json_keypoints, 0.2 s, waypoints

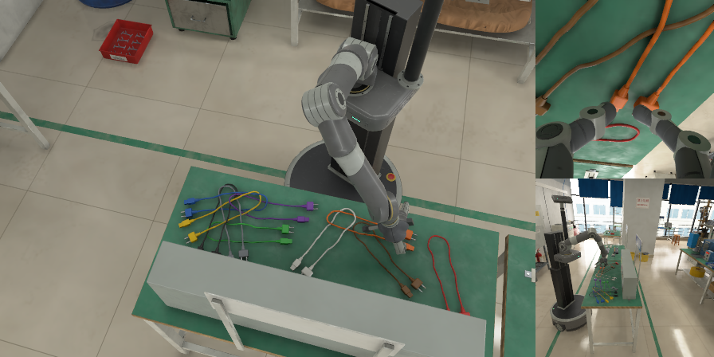R 333 432 837, -24 30 -93, -79 -61 1, 19, tips 0 -23 176, 30 125 157, 0 20 178, -30 125 157. Base. Camera 1091 554 2471, -35 -35 -87, -64 77 -5
{"arm": {"points": [361.3, 396.6, 947.8, 348.5, 444.2, 836.6, 317.3, 420.1, 836.9], "thumb": [0.0, -22.7, 176.0], "index": [30.3, 124.8, 156.9], "middle": [0.0, 20.0, 177.9], "ring": [-30.3, 124.8, 156.9]}, "base": [0.0, 0.0, 0.000]}

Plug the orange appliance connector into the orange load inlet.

{"arm": {"points": [360.3, 410.8, 934.5, 351.4, 455.9, 821.9, 319.3, 433.1, 822.2], "thumb": [0.0, -22.7, 175.5], "index": [30.3, 125.2, 156.7], "middle": [0.0, 20.4, 178.0], "ring": [-30.3, 125.2, 156.7]}, "base": [0.1, 0.0, 0.001]}
